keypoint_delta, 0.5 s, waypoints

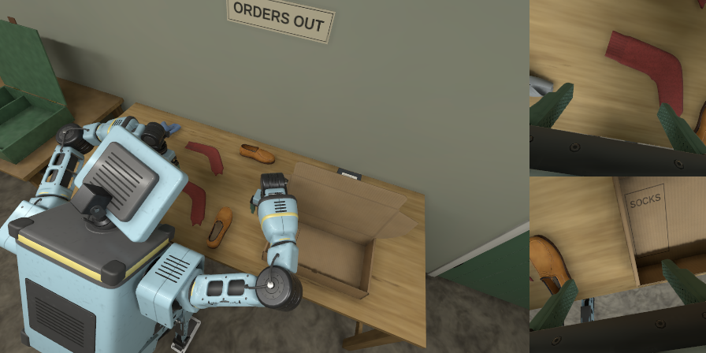R 65 860 469, 0 100 0, 93 0 -37, 110. L -378 901 708, 0 100 0, 93 0 -37, 110. Base. Camera 1071, 5 79 61, 100 -6 0

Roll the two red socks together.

R500500500 L500500500 B497533502
